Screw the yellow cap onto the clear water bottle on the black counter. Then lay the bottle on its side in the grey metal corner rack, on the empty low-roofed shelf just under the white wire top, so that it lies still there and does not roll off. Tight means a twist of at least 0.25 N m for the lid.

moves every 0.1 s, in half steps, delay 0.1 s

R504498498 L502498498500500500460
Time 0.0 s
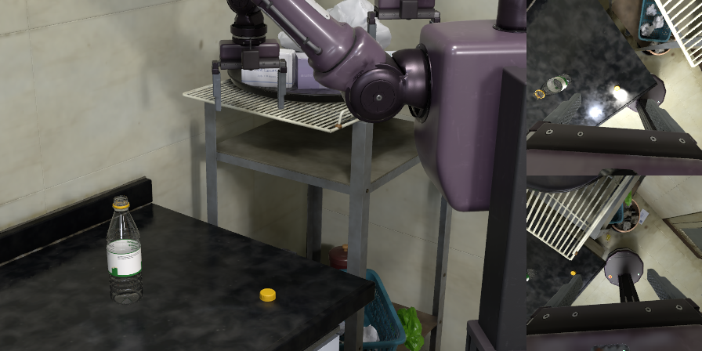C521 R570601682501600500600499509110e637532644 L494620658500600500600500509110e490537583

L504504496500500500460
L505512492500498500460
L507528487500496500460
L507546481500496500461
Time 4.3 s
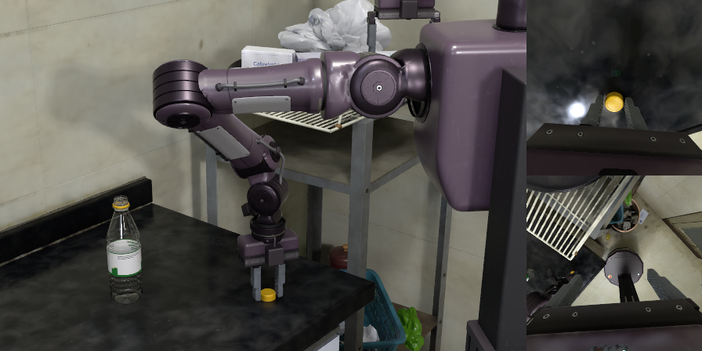C521 R570601682501600500600499509110e637532644 L502708632500600500594501534031e469592585

hold
L502498498500500500500
hold
hold
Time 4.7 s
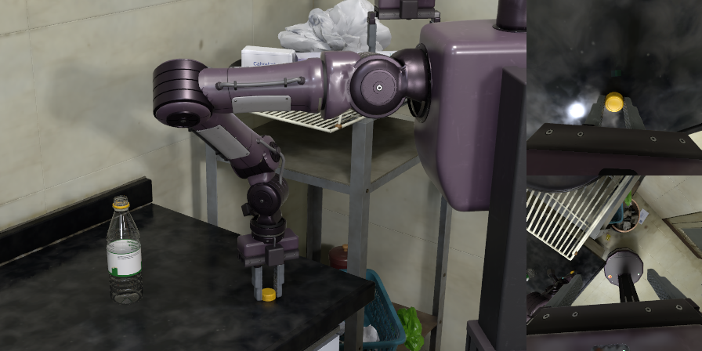C521 R570601682501600500600499509110e637532644 L502708633500600500594500534031e469591585

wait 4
R506498496
R506498494
hold
hold
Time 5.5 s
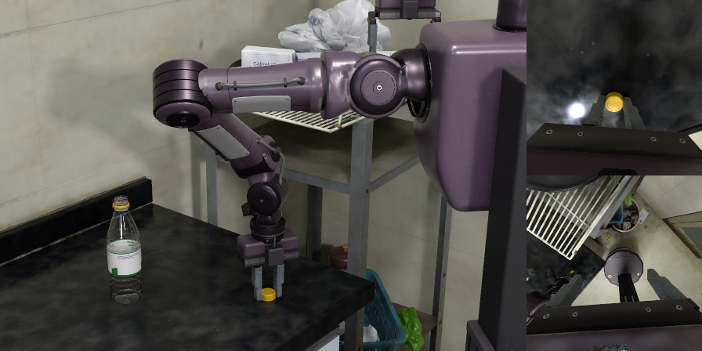C521 R570601682501600500600499509110e637532644 L502708633500600500594500534031e469591585

hold
R500508494502494504494 L502490498
R495518488503486510500e525504514 L502478498500498500500
R490532481505472516500 L502460500500494500500
R484546473510460521500 L504444498500492500500
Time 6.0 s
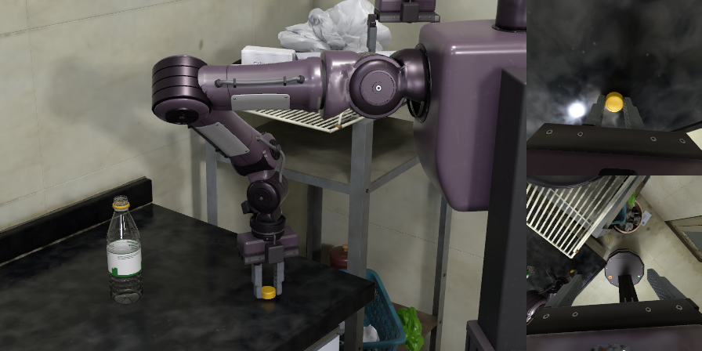C521 R569603681497600501599502514104e641532645 L502706632500600500594500535031e469589586

R473562466514448531500 L500426498500490500500
R465572459521438536500e568542545 L494414498500488500500
R460578455527434538500e557544538 L486408499500488500500
R458582451531436540500e543548537 L478408496500490500500
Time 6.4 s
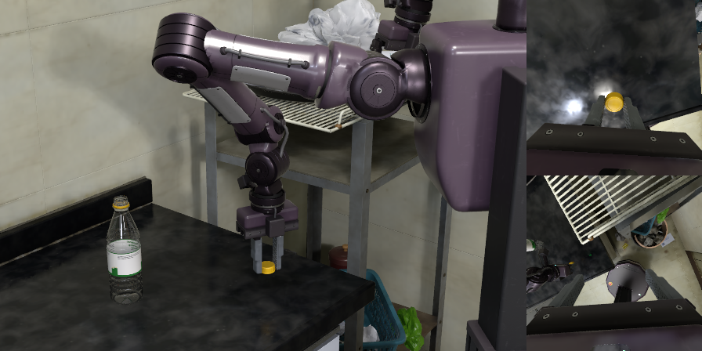C521 R562619673471596508580519557104e658542656 L501688633500600500590500543031e473564587

R456584453533442540500e529556538 L468406497500490500500
R455584459533452542500e515564539 L460408497500492500500
R451584468531462542500e503576542 L458410499498494500500
R450584472530472544500e493590545 L456410499498494500500
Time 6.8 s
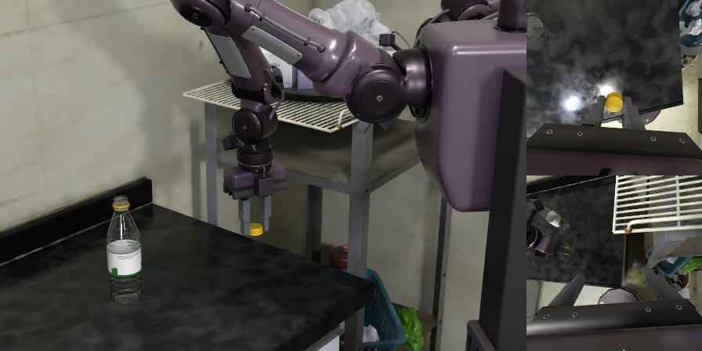C521 R552637664441580511544520588104e662555665 L494668632500600501587500549031e484545578

R448586476528480544500e485606543 L450414500500492500500e528478446
R448586480528486544500e475622536 L444422500500490500500e510508445
R450582482528488544500 L438438499500488500500e501514464
R454578482525490540500e479658514 L428452498500486500500e499508490
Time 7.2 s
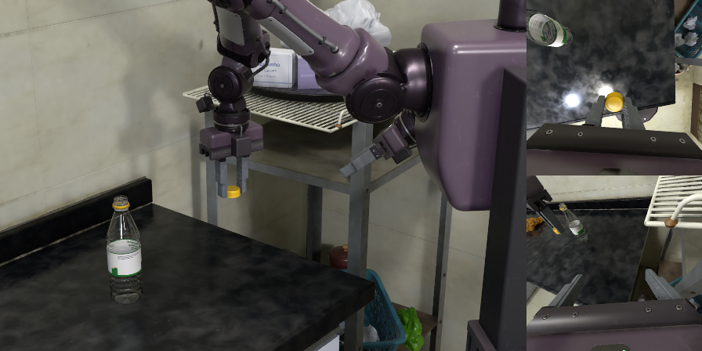C521 R540656659417554514524512596104e657580673 L482650633500600501583500555031e489542566

R465566487523494534500e492662497 L418470498498486500500e499498508
R473556490520496528500e497640482 L410482499498484500500e494500523
R483538493516498521500e496598480 L406488499500482500500e486504527
R489524493509498513500e497560484 L404494498500480502500e480510532
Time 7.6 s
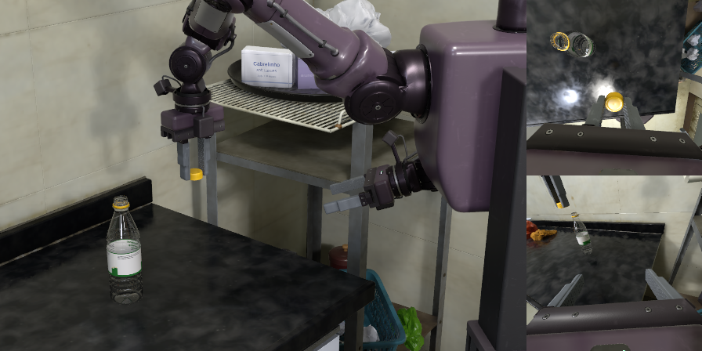C521 R532669656406530517518502598104e656609670 L463644633500600500576500565031e488542569

Re497528490 L403496496500480502500e479512536
L408496499500482502500
L424494500500486502500
L442496499500488502500
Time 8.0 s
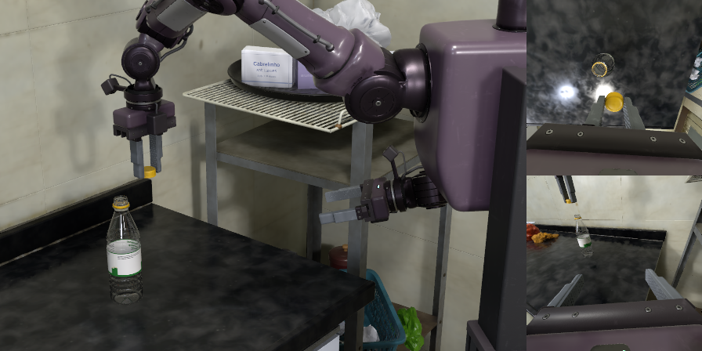C521 R530671655405526517517500599104e656612669 L442644633500600500566500575030e484545576

R504500498 L460494497500490502500
L478496498
L492496499
L500498498
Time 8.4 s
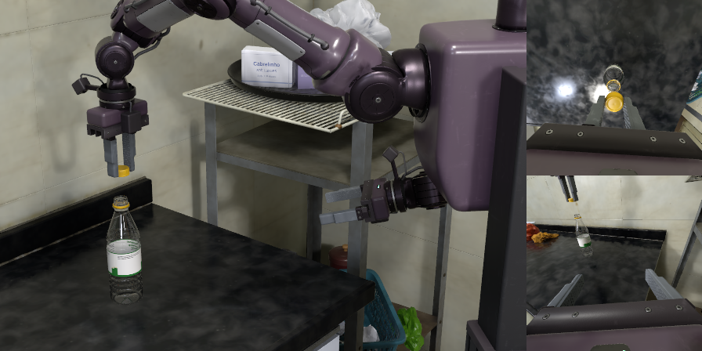C521 R530671656405526517517501598104e656612669 L433643633500600499562500578030e482547579

hold
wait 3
R500498498
R500498500
hold
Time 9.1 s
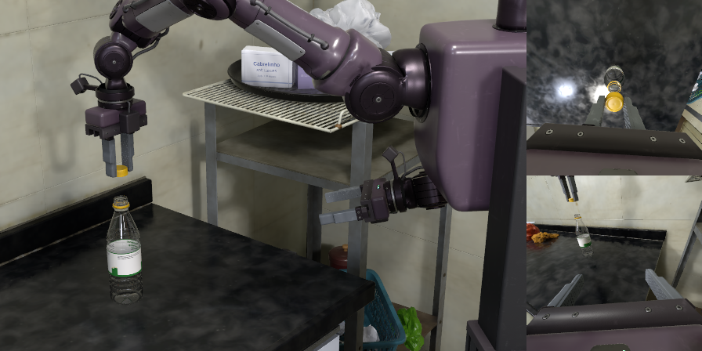C521 R530671656405526516517501599104e656612669 L433643633500600500562501578030e482547579

hold
hold
L504506496
L502518496
L502532498
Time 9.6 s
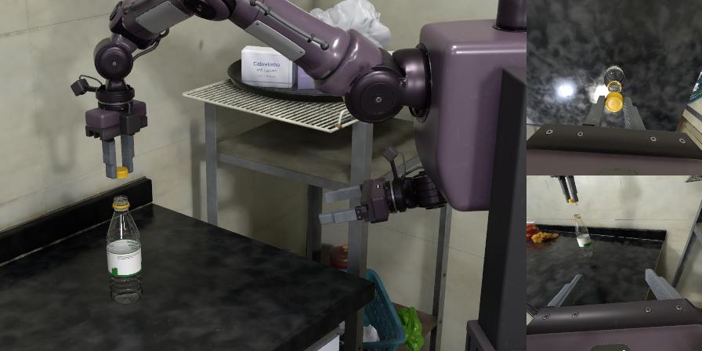C521 R530671656405526516517501599104e656612669 L433644633500600499562501578030e482547579

R502498498 L502542498502498500500
L502540498
L502532498
L502522498500502500500
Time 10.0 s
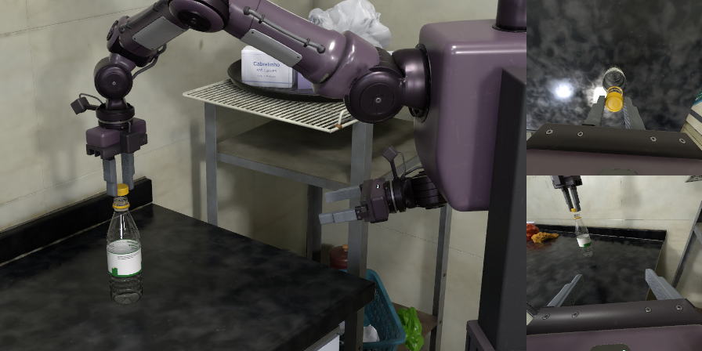C521 R530671656405526516517501599104e656612669 L433654633500600500561500579030e479552579

L504516498500506500500
L504510498500520502500e499500514
L502508498500542502500e503492518
L502504496500568500500e506488522
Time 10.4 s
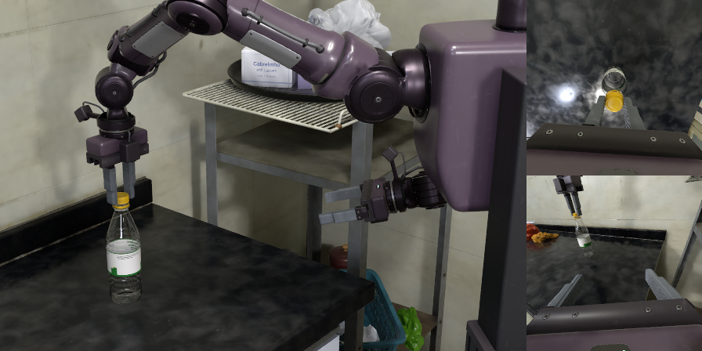C521 R530671656405526517517501599104e656613669 L433657633500600500574500567030e479552581

L502506496500588500500
L502506498500596500500
L502506498500600500500
L502506496500600500500e512478531
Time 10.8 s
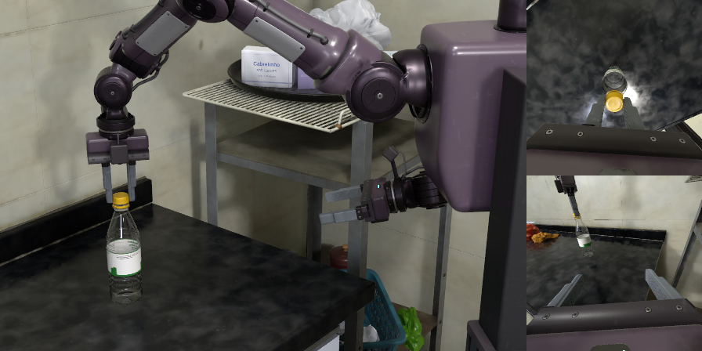C521 R530671656405526517517501599104e656613669 L433657633500600500600500504030e481547586

L504506496500600500500
L504506498500602500500
L504506498500602500500
L504506496500600498500e515486537
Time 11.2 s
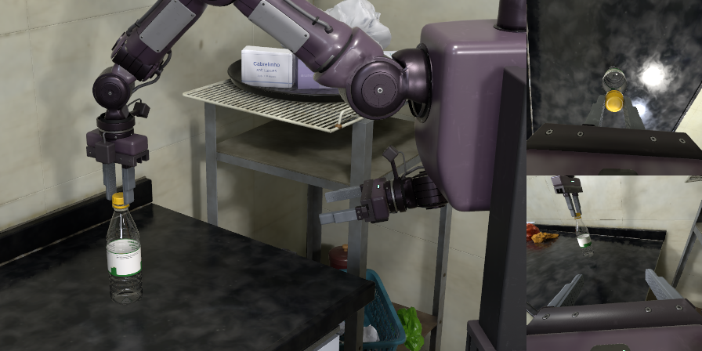C521 R530671656405526517517501599104e656613669 L433657633499600500575500434030e485542592

L504506496500600498500
L504506496500602498500
L504506496500602498500
L506506496500600498500
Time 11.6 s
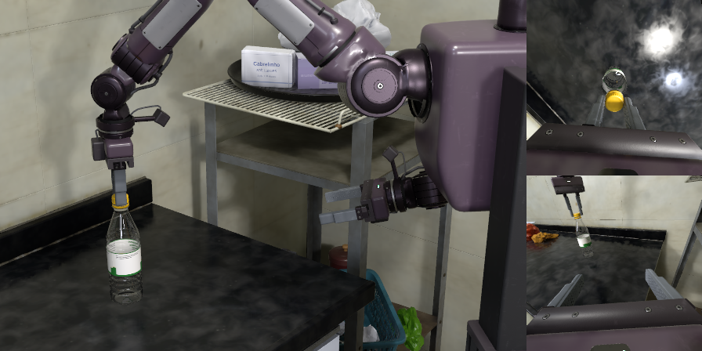C521 R530671656405526517517501598104e656613669 L432657633500600500508500400030e488539599

L506506496500600500500
L506506498500602500500e507502532
L504506498498602498500e499506516
L504506496498600498500e494508504
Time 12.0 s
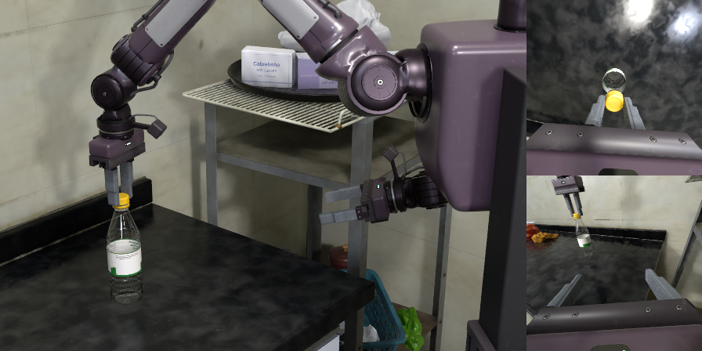C521 R530671656405526517517501598104e656613669 L433657633499600500437500423030e491538604

L504506496498600498500e494506504
L504506496498598500500e494506502
L504506496498590500500e496506506
L504504496498568500500e497506508
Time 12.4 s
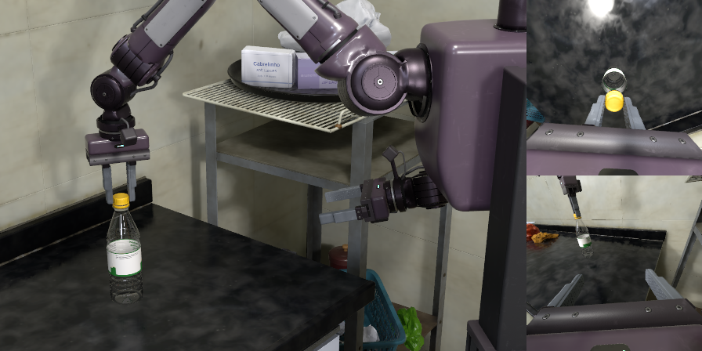C521 R530671656405526516517501599104e656612669 L433657633500600501403500476030e490538604

L504504494498546500500
L504504494498524500500e496508502
hold
hold
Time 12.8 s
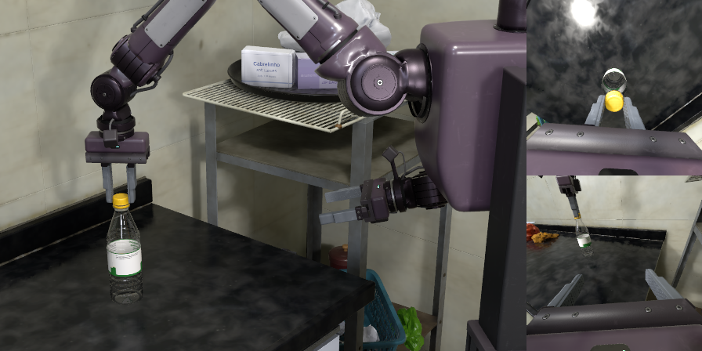C521 R530671656405526516517501599104e656613669 L433657633500600501400500505030e490538603

hold
R496500498 L502498496
R488502501e496516494 L504490496e498500496
R476506502e493528489 L508474499498494500500e501494484
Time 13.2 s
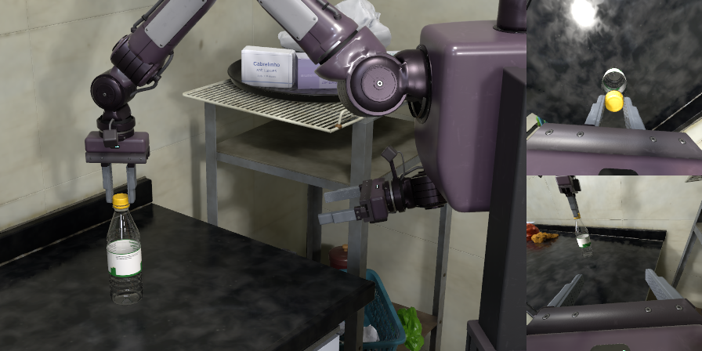C521 R528672656405526516517501599104e655614669 L433657633500600500400500505030e490538603

R468510505 L516462505500484500500e504488474
R458510505 L535464511500466500500e499492458
R452512508 L552472520500446500500e488504445
R448514508 L568482529500426500500e484512447
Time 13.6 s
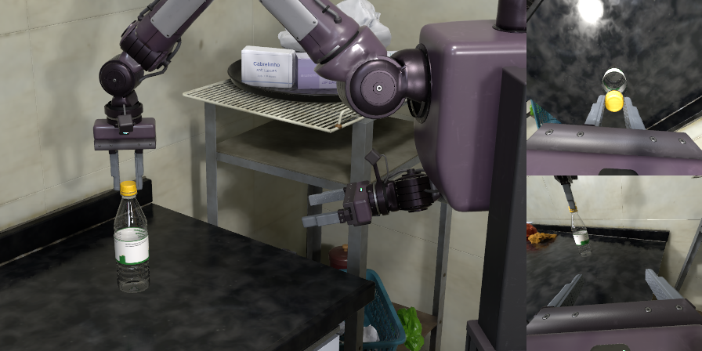C521 R519674658405526516517501599104e648619667 L440650636500600500402500480030e490536592

R448514508 L583492534500410500500
R454510508 L589496537500404500500
R464508507 L591496539500402498500
R476506504 L591496537500402498500
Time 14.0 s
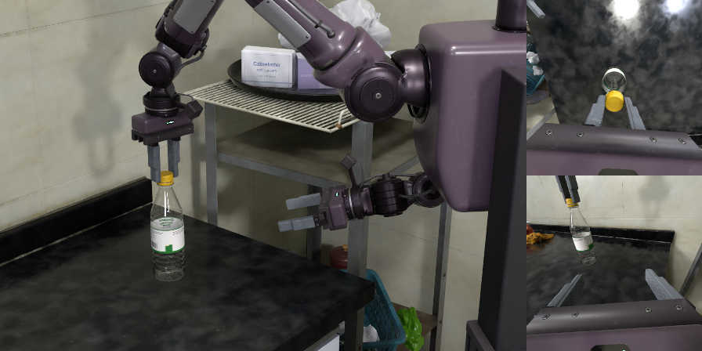C521 R509677659405526516517501599104e641621664 L456649643500600500432500427030e489538585

R486504501 L589496537500400500500
R494500498 L589496537500400500500e477530512
L591498537500402500500e478530522
L591498537500402500500e476532530
